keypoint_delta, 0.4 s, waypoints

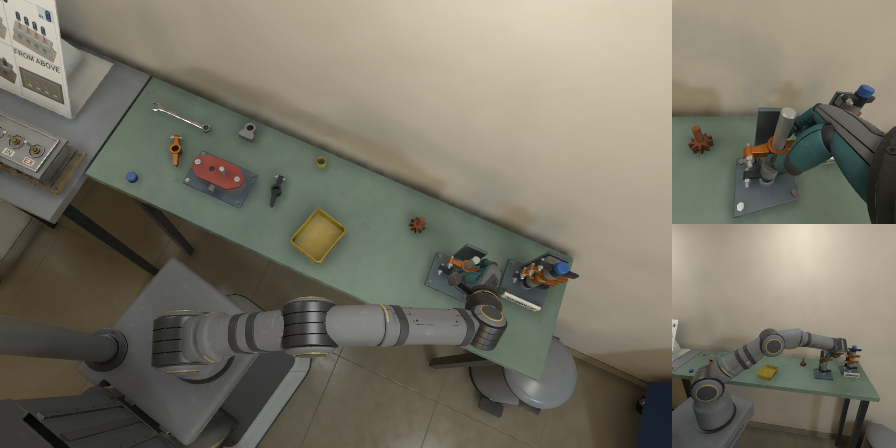R 352 966 230, -25 86 44, 86 0 51, 12, tips 13 21 104, 14 54 105, 6 37 53. Base. Camera 1084, 6 95 32, 100 -6 0

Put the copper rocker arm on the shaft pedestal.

R499532500512501507491501494t501515496i502485495m500500500 B500499500
